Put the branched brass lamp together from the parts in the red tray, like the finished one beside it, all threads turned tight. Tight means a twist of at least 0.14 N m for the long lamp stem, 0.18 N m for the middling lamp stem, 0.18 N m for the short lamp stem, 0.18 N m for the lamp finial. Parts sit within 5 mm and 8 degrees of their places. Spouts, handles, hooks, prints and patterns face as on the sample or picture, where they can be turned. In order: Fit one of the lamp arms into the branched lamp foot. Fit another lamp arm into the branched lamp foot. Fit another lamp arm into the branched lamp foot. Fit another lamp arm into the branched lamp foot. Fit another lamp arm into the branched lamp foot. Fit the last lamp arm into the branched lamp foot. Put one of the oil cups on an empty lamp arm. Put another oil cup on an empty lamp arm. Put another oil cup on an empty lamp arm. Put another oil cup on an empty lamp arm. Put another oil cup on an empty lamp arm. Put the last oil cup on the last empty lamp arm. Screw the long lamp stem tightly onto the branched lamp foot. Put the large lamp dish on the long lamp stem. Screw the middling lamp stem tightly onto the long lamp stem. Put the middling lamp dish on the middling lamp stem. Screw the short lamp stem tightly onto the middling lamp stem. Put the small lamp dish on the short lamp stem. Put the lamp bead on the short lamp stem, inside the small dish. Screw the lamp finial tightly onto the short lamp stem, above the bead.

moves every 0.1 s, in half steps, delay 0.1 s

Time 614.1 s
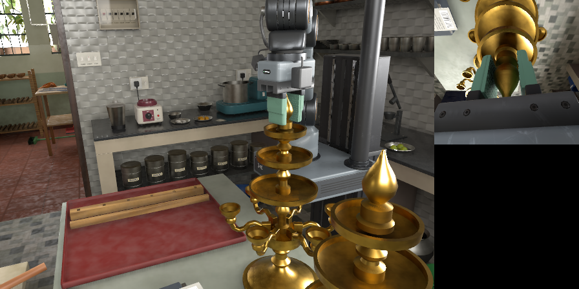C517 R529540409500600500584500554029e553498490

R498500499500504500510
hold
hold
hold
hold
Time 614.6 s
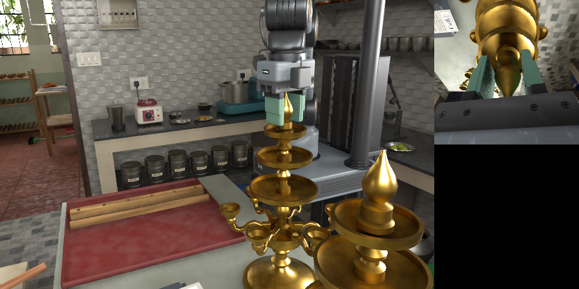C517 R529540409500600500585500553039e553498490

hold
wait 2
R500480500
R500458500
R502434501
R502418505500500500540
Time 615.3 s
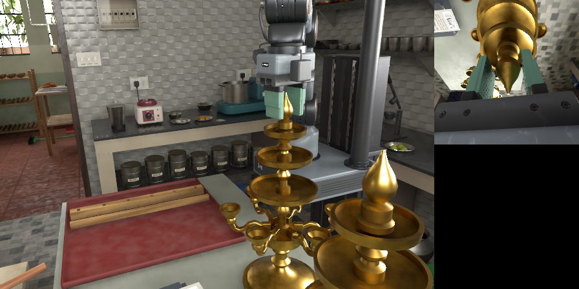C517 R529536409500600500585500552039e553498489

R510418533500500500540
R521428568500500500540
R531452596500500500540
R535480606500500500540
R534502608500500500540
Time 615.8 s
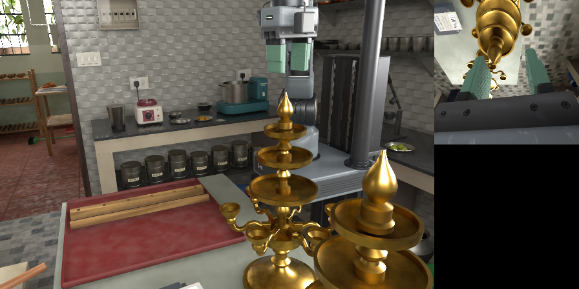C517 R533517422500600499585500552053e556492500

R534508608500500500532
R531510600
R526512585
R520512561
R512508538
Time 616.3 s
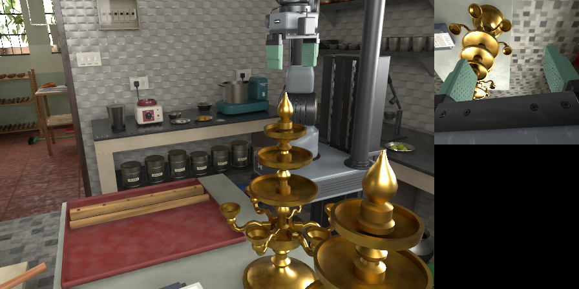C517 R541519449500600499585501552094e565484530

R505504518
hold
R500500500
hold
hold
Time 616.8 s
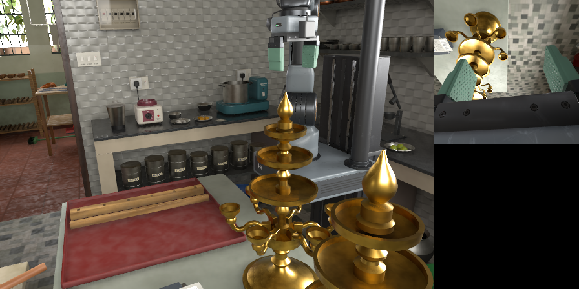C517 R543520455500600499585500552094e567483535

hold
hold
hold
hold
hold
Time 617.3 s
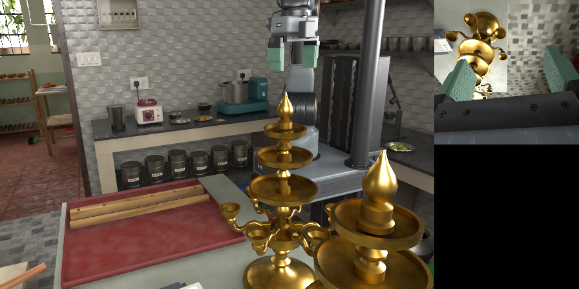C517 R543520455500600499585500552094e567483535

done
